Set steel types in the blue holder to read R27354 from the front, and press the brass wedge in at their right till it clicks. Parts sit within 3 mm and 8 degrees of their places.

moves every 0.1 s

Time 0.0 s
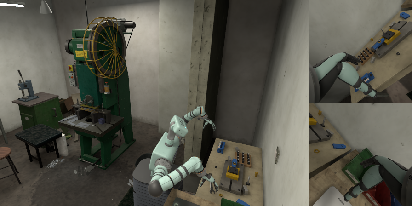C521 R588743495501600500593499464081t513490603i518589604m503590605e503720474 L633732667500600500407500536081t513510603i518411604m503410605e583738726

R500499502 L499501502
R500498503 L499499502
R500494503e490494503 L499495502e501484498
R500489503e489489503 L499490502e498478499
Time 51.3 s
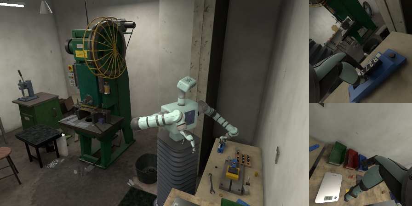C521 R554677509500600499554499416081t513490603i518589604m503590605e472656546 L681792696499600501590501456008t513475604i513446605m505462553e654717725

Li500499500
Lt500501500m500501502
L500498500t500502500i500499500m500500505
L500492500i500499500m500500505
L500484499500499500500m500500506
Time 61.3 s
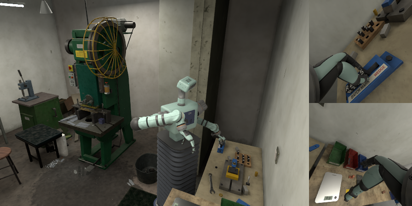C521 R553677509501600499554499416081t513490603i518589604m503590605e472656546 L681793692502600498411503545008t513477605i513449605m506462553e596727732

Lt500502500i500497500
Lt500503500
Lt500501500i500497500m500501504
Li500497500
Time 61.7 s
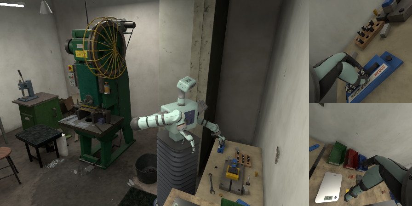C521 R553677509501600499554499416081t513490603i518589604m503590605e472656546 L680793692502600498411503545012t513479605i513446605m506463553e596727732

Lm500501506
L501498500t500499499
L500491500m500499503
L501483498500502500500t500499500m500499503
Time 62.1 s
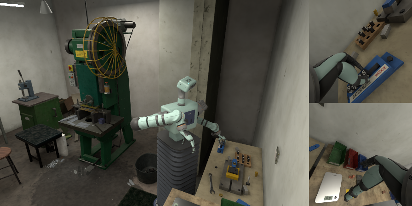C521 R553677509501600499554499416081t513490603i518589604m503590605e472656546 L680791692502600498411503545012t513478604i513444605m506463559e596726732

L504477496500504500500m500500502
L510479489500510501500e520489513
L518489478500519501500m499500501e540489514
L526497468500528500500
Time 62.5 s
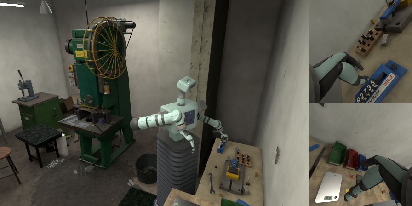C521 R553677509501600499554499416081t513490603i518589604m503590605e472656546 L685782687501600498420502560012t513478605i513444605m505463561e606721738

L532499461501535500500m500500501
L536500457501538501500e581486493
L537500456501539501500e575496477
L536499456500539500500e567503466
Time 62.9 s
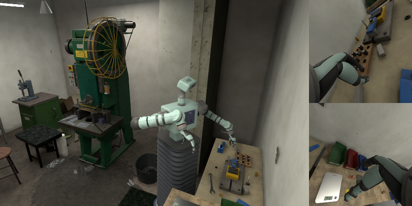C521 R554677509500600499554499416081t513490603i518589604m503590605e472656546 L699782669500600499464500593012t513478605i513444605m505463562e640716734

L535498456500539500500e562507455
L532497459500536499500
L528497464500531499500
L521498472500524500500
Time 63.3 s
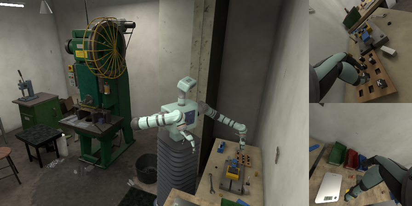C521 R554677509500600499554499416081t513490603i518589604m503590605e472656546 L714781651500600500518500598012t513478605i513444605m506463562e664719713

L513498482500516499500
L506499491500509499500
L502500497
hold
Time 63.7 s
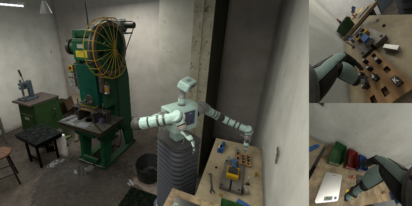C521 R554677509500600500554499416081t513490603i518589604m503590605e472656546 L718781645500600499534500594012t513478605i513444605m506463562e669720703

L499501501
hold
hold
hold
L498501501
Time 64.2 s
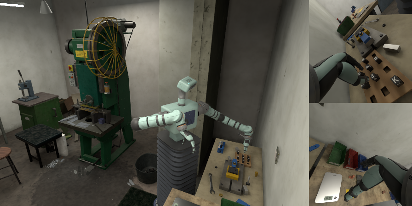C521 R554677509500600500554499416081t513490603i518589604m503590605e472656546 L718781645500600500534500594012t513478605i513444605m506463562e669720703

hold
hold
L499500501
hold
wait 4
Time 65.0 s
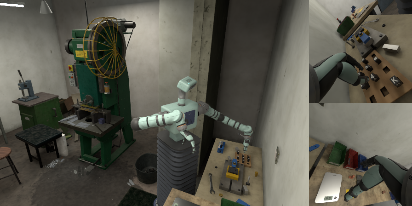C521 R554677509500600500554499416081t513490603i518589604m503590605e472656546 L718781646500600500534500594012t513478605i513444605m506463562e669720704

L499508501
L499515501
L499521500501500500500
L499525500
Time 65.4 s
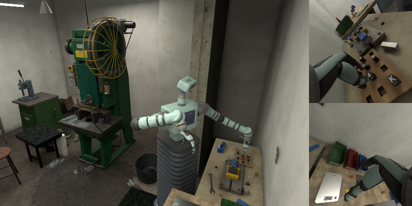C521 R554677509500600499554499416081t513490603i518589604m503590605e472656546 L718786646500600500534500594012t513478605i513444605m506463562e669722701

L500521500
L500515500
L500508501
L499503501
